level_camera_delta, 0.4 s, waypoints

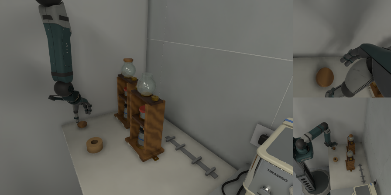R -334 469 760, 1 100 0, 24 0 97, 77, tips 15 1 125, 21 93 126, 4 93 125. Base. Camera 540, 2 41 91, 100 -4 0

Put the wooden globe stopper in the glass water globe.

R486511504500497500501t500499500i500500500m500501500 B500500500
